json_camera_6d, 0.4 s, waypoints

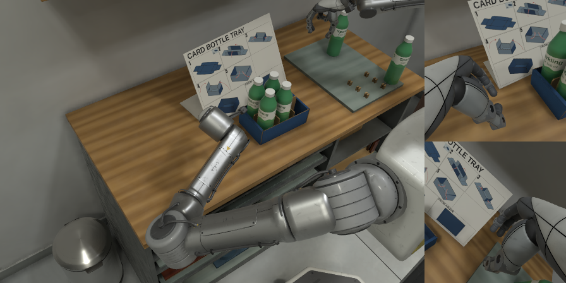R 387 -396 1451, -2 66 75, -78 -48 40, 47, tips 13 19 134, 25 82 135, 7 82 136, -11 43 71. L 34 -42 1329, 35 43 84, 53 64 -55, 6, tips 17 -35 122, 18 -66 123, 7 -47 80, -11 -43 71. Base. Camera 1115, 1 -66 -75
{"right": {"position": [0.387, -0.396, 1.451], "rotation": [-0.631, 0.573, -0.524, -0.776, -0.484, 0.404], "gripper": 0.047, "thumb": [0.013, 0.019, 0.134], "index": [0.025, 0.082, 0.135], "middle": [0.007, 0.082, 0.136], "ring": [-0.011, 0.043, 0.071]}, "left": {"position": [0.034, -0.042, 1.329], "rotation": [0.770, -0.638, 0.004, 0.535, 0.642, -0.550], "gripper": 0.006, "thumb": [0.017, -0.035, 0.122], "index": [0.018, -0.066, 0.123], "middle": [0.007, -0.047, 0.080], "ring": [-0.011, -0.043, 0.071]}, "base": [0.000, 0.000, 0.000]}

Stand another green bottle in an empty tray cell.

{"right": {"position": [0.474, -0.490, 1.542], "rotation": [-0.789, 0.458, -0.410, -0.615, -0.600, 0.512], "gripper": 0.047, "thumb": [0.014, 0.019, 0.134], "index": [0.025, 0.083, 0.135], "middle": [0.007, 0.082, 0.136], "ring": [-0.011, 0.043, 0.071]}, "left": {"position": [0.034, -0.042, 1.330], "rotation": [0.770, -0.638, 0.004, 0.535, 0.642, -0.550], "gripper": 0.006, "thumb": [0.017, -0.035, 0.122], "index": [0.018, -0.067, 0.123], "middle": [0.007, -0.047, 0.080], "ring": [-0.011, -0.043, 0.071]}, "base": [0.000, 0.000, 0.000]}
